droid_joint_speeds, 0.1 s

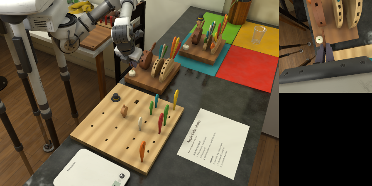R joints -37 119 75 124 69 108 -155, 580 -110 135, 17 39 -90, 92 -39 0, 5. Torso joints 688. Base. Camera 691 -1056 844, -6 73 -68, 99 10 2

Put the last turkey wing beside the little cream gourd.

[-0.13, -0.03, -0.02, 0.06, 0.05, -0.01, 0.07, 1.00, 0.001, 0.000, 0.000, 0.00]
